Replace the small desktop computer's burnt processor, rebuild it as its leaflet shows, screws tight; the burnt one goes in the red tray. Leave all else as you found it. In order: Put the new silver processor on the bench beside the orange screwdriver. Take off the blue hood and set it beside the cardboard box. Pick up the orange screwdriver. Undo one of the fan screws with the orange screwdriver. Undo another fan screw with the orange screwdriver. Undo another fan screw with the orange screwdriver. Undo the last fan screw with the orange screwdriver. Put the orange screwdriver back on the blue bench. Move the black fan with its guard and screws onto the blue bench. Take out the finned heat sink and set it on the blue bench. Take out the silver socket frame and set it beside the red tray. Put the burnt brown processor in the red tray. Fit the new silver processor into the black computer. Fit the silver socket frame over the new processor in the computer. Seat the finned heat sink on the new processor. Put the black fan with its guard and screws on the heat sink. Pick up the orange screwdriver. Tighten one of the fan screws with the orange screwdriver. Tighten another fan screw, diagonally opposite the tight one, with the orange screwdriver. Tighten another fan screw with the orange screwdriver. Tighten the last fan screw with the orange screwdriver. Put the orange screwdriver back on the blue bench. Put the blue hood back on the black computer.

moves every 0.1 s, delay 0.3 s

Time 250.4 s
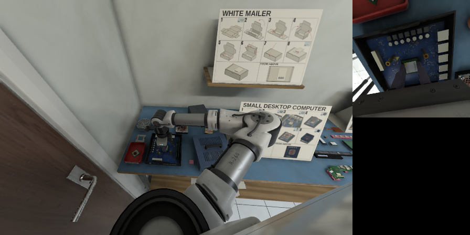C545 R484653337502600497505503600029e562570304 E484545

hold
hold
hold
R500500500500500500510
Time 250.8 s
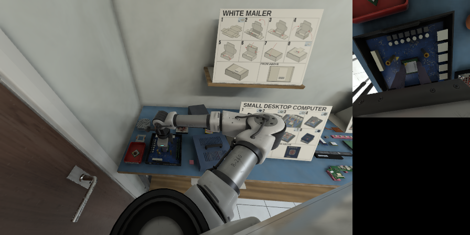C545 R484653337500600500505500600029e564570302 E484545

R501500500500500500508
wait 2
R499495500
R499486500
R499473500
R498461501
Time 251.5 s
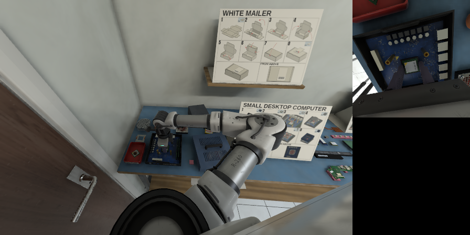C545 R485653337500600500505500600039e564570302 E484545

R491460504500507500504
R482469508500520500500
R473483513500531500509
R468494516500538500500
